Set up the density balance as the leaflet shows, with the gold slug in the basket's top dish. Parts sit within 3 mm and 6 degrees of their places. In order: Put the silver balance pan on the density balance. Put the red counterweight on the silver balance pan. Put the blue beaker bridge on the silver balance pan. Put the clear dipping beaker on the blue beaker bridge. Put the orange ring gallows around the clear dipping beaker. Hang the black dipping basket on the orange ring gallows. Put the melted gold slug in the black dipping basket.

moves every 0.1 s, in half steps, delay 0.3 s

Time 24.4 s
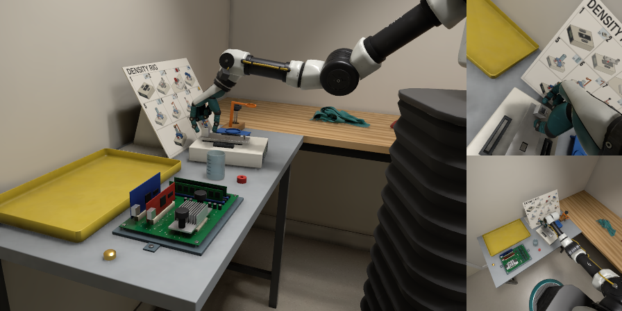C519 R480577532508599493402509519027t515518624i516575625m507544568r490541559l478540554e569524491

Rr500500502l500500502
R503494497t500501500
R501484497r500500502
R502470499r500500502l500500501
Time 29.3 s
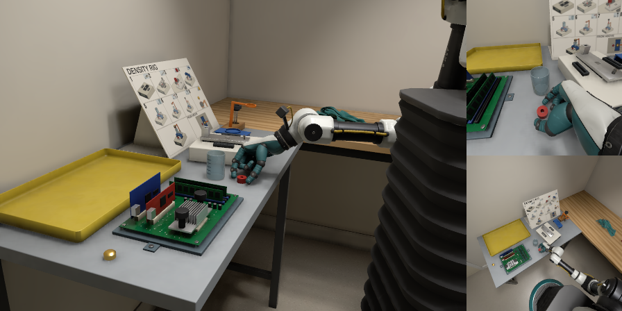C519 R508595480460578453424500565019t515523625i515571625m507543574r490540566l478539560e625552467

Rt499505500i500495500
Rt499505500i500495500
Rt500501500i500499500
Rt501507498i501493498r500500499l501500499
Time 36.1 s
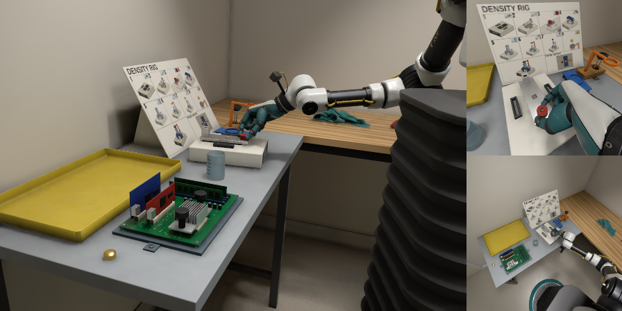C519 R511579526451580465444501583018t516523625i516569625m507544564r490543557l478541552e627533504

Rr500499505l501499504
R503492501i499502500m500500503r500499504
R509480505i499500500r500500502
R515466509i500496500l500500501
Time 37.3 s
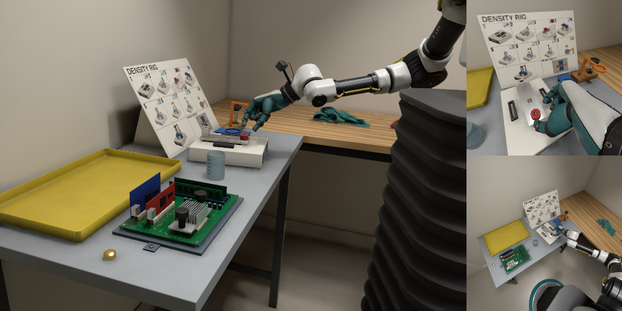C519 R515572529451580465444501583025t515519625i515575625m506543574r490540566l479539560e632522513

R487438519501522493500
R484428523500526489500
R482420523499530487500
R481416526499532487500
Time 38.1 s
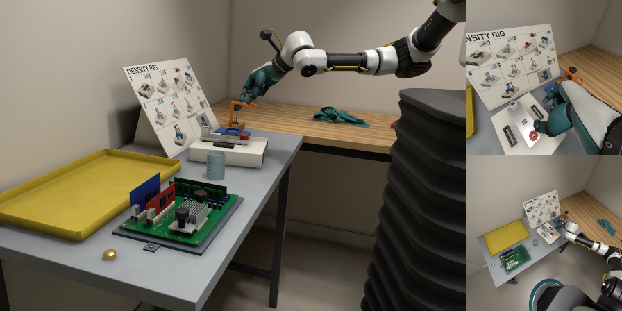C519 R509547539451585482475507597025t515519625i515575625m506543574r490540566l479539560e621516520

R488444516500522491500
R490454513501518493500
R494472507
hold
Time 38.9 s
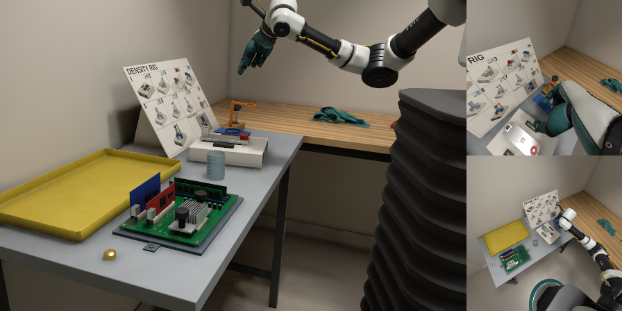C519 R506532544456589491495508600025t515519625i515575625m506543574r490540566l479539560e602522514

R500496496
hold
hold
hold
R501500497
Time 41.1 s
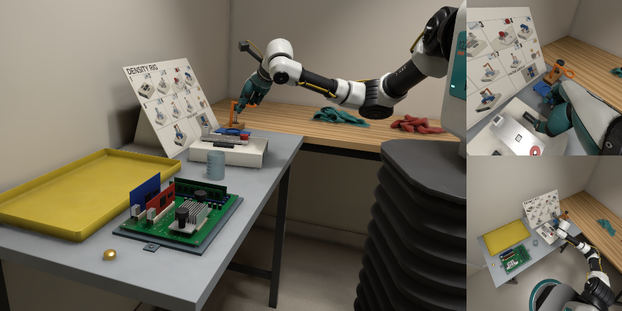C519 R506566544456589491495508600025t515519625i515575625m506543574r490540566l479539560e605548519

R499530498e511500526
R501520497e513482534
Re511476526
hold
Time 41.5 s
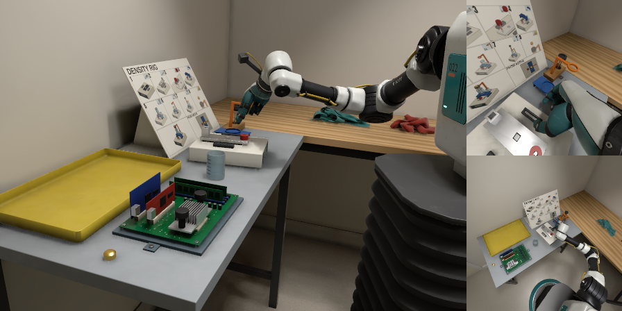C519 R506572544456589491495508600025t515519625i515575625m506543574r490540566l479539560e607550523

hold
hold
R502500499
hold
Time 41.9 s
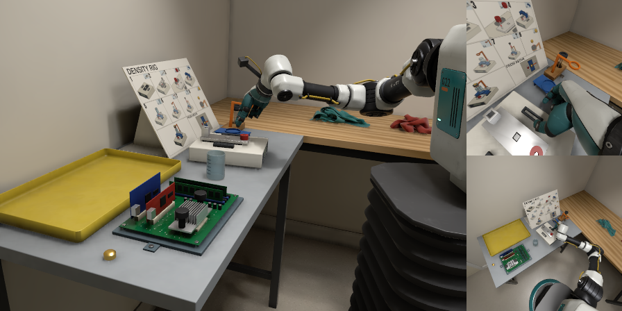C519 R506573544456589490495508600025t515519625i515575625m506543574r490540566l479539560e609547527

R500498504500502500500t500492499i500509500
R498498521500510496500t500485499i500515500
R498500540502518490500t500487500
R495504557502524484500i500507500
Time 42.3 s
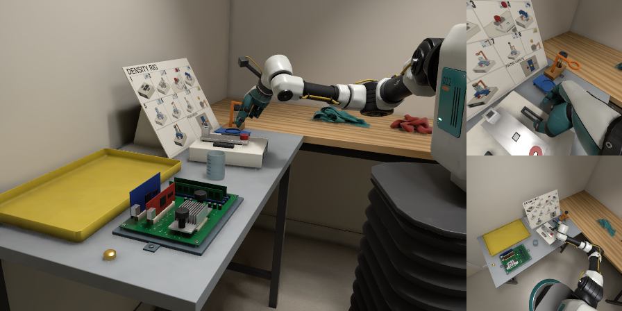C519 R506573545456589491496508600031t515515624i515579625m506543574r490540566l479539560e608547526

R495506568500530480500t500497500
R493506569500530480500
R496506565501528482500
R498504560502526484500
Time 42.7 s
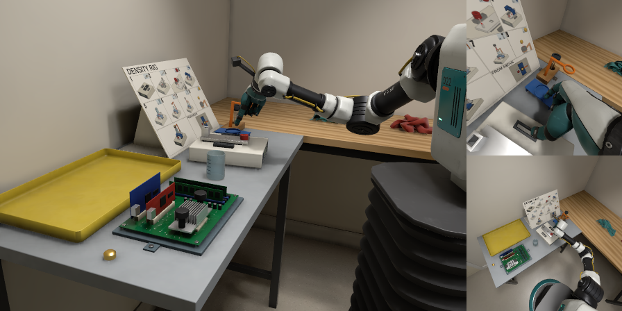C519 R505575558465594498515508599047t515505624i515589625m506543574r490540566l479539560e593561517

R499502551502524486500
R498500540503520488500
R500498530502514490500
R500498515
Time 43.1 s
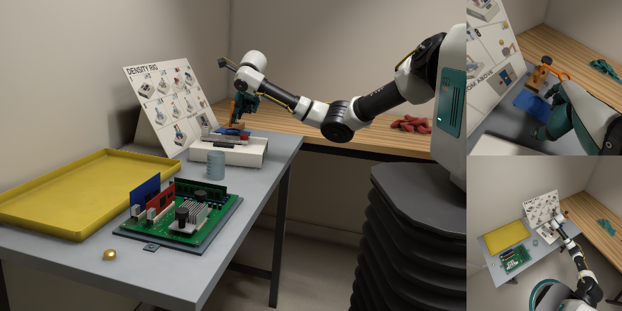C519 R505576569475597502531506595047t515504624i515589625m506543574r490540566l479539560e575561510

R502498504
hold
R504496498
hold
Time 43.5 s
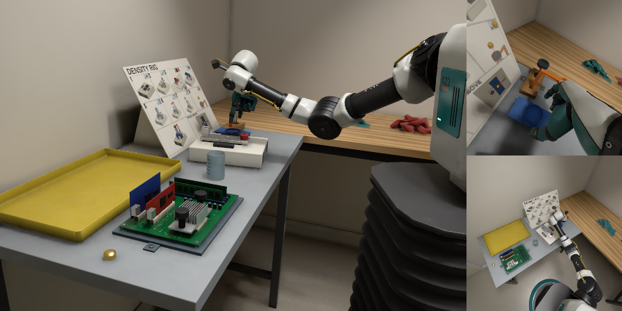C519 R504576574479598504536504593047t515504624i515589625m506543574r490540566l479539560e569559507

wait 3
R504496498
hold
hold
R499514498500502500500
R497532499
R493544499
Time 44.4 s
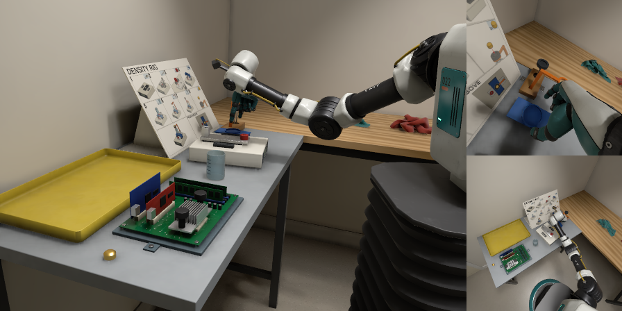C519 R505577574479598504537503593047t515504624i515589625m506543574r490540566l479539560e570559508

R493540499
R495534498
R499522498
R501510497
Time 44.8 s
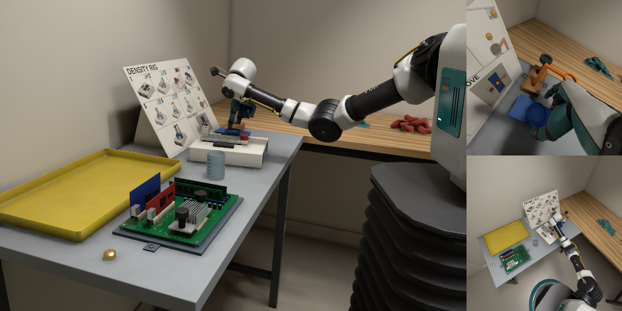C519 R503586574480598504537504593047t515504624i515589625m506543574r490540566l479539560e569561505

hold
hold
hold
Rt499506500i500495500
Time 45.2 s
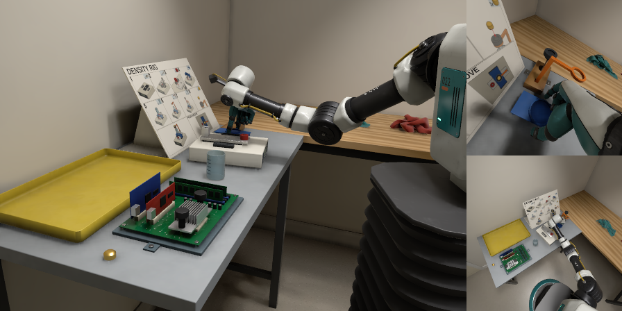C519 R503588574480598505537503593047t515504624i515589625m506543574r490540566l479539560e569562505

hold
Rt500505500i500495500
Rt500505500i500495500
Rt500504500i500495500
Rt500504500i500495500
Rt500501500i500497500
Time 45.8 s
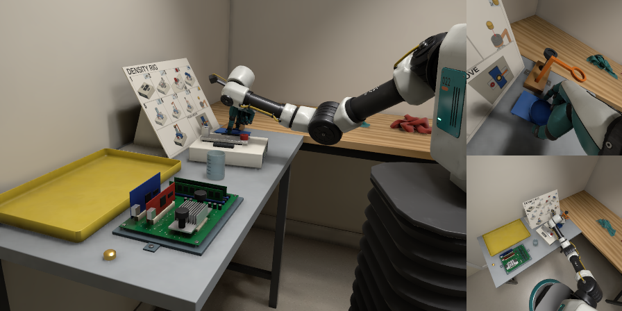C519 R503588574480598505537504593039t515510624i515584625m506543574r490540566l479539560e569562505

Rt501508500i501491500m500500499r500500498l500500498
Rt501515499i501485499m500500497r500500497l501500497
Rt502518498i502483498
Rt502519497i502482497m500500497r500500497l501501497
Ri502482497m500500497r500500497
R501490497m500500497l500500498
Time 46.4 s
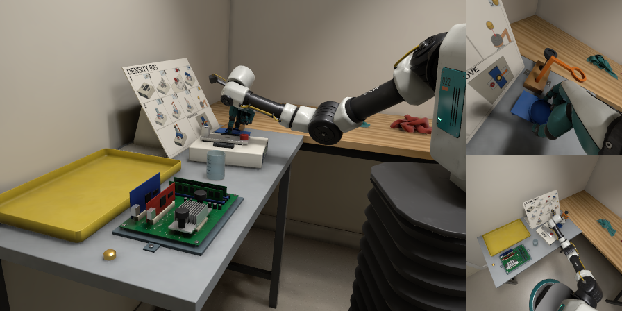C519 R503588574480598505537503593035t515512624i515580626m506544572r490540564l479539558e569562505

R501478497t501518498m500500497r500500497l500500498
R501464497
R502456499m500500497r500501497l500501498
R504460498
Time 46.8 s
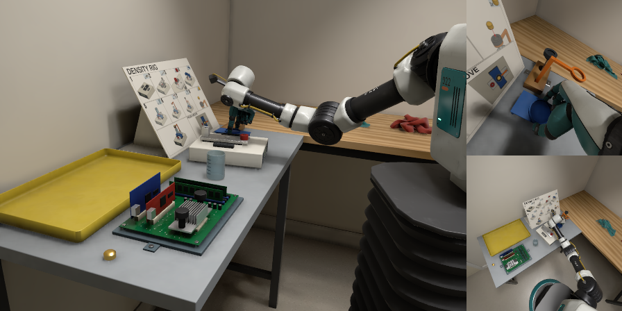C519 R503587574480598504537504593034t515513624i515580626m506544568r490540560l479540555e569561505

Rm500500497r500501498l500501498
hold
hold
Rm500501499r499501499l500501499
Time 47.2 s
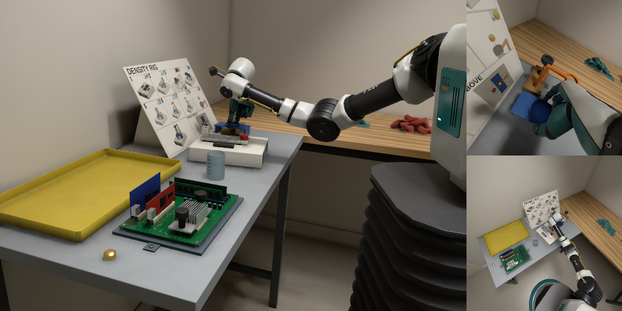C519 R503581574479598505537503593034t515513624i515580626m506544565r490541558l479541553e568559506

R501492497
R500482489501492502500
R501470482501482502500r500502499
R502458475501472502500
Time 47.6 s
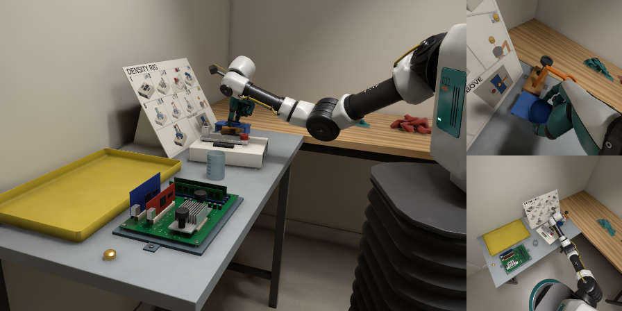C519 R503581574480598504537504593034t515513624i515580626m506544563r490542557l478542551e568559506

R500452471500468500500
R498448466500464500500
R497448464500462500500
R497450464499460503500
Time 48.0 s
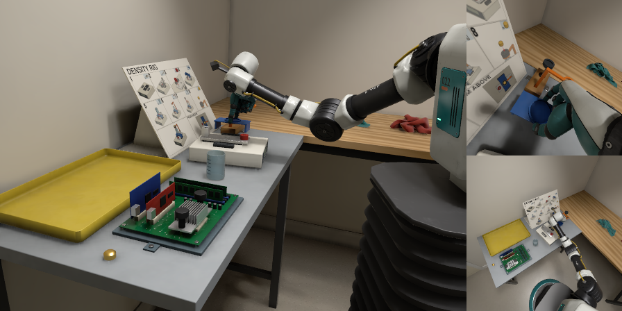C519 R502575571478598502524503597034t515513624i515580626m506545563r490543556l478542551e573560509

R498454466499460503500
R498462466498460501500
R497470464500462500500
R497476464501462502500
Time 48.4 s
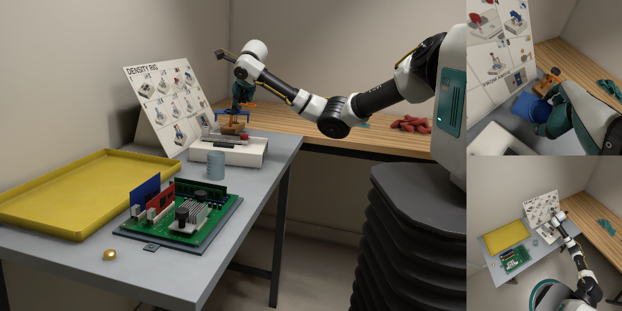C519 R501566563478597496497503600034t515513624i515580626m506545563r490543556l478542551e580558514

R497482464499460503500
R498488466499460503500
R497492464498460501500
R495494465498462501500
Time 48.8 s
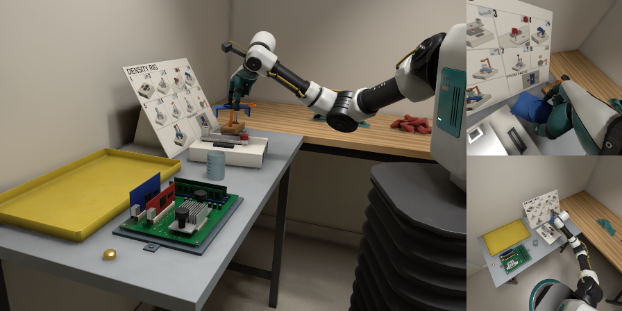C519 R501561556480597491470503595034t515513624i515580626m506545563r490543556l478542551e588553520

R495496465499462503500
R496498467501462502500
R498498466501462502500
R495502465499462503500
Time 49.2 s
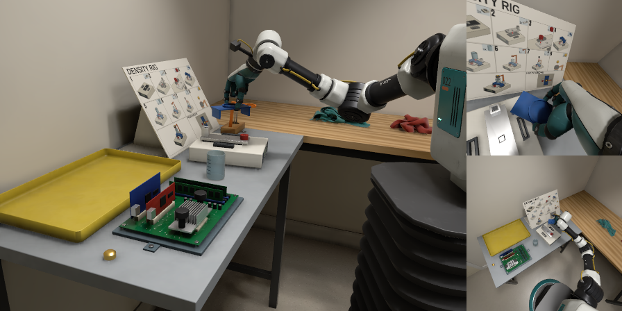C519 R500560549483597484444503583034t515513624i515580626m506545563r490543556l478542551e597547526

R495504465499460503500
R495506465499460503500
R495508465501462502500
R495510465501464502500
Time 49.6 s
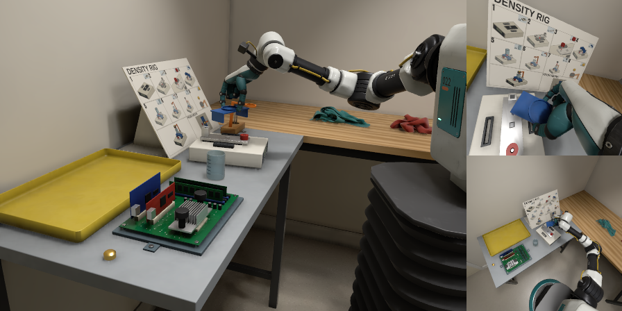C519 R499562541487597480421502561034t515513624i515580626m506545563r490543556l478542551e603539529

R496512467498466501500
R496512471498468501500
R497512475500472500500
R499510478501478502500
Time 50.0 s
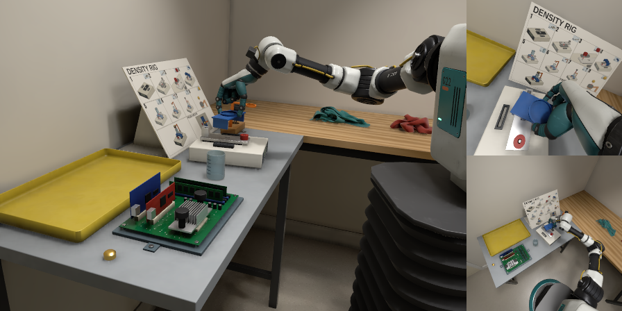C519 R498564535492597478409502541034t515513624i515580626m506545563r490543556l478542551e603539529

R498510481501482502500
R501512487500488500500
R500514491500494500500
R503512497500498500500
